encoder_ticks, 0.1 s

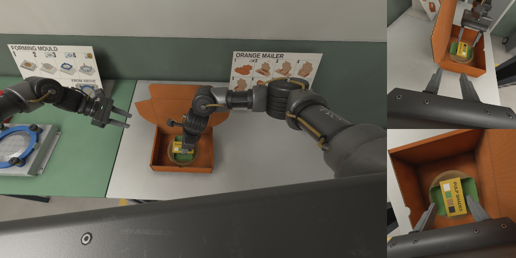R joints 61 11 -95 88 -63 -26 78, 444 -5 90, 5 24 -97, 99 -16 1, 67. L joints 65 44 -87 76 -51 32 26, 531 218 191, -9 -76 -64, -99 12 0, 40. Torso joints 932. Base. Head -7 60. Camera 116 -6 791, 49 -6 -87, -12 -99 0
2745,2177,971,3054,1336,1753,2930,67,2785,2550,1063,2916,1468,2412,2347,40,932,0,0,2048,1970,2732

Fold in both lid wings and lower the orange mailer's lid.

2753,2290,996,3210,1364,1752,2941,61,2794,2542,1062,2908,1461,2415,2350,40,931,0,0,2048,1968,2731
